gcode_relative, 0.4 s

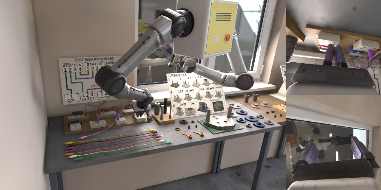R 283 -63 1185, 85 20 48, -52 38 76, 94. L 263 204 827, 50 -24 -83, 44 90 0, 9. Base. Camera -616 1082 1411, 65 -67 -35, -71 -70 3

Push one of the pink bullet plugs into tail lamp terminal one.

T2 G91 G1 X-1.3 Y0.7 Z-6.9 A-0.1 B0.1 C0.2 S0.0
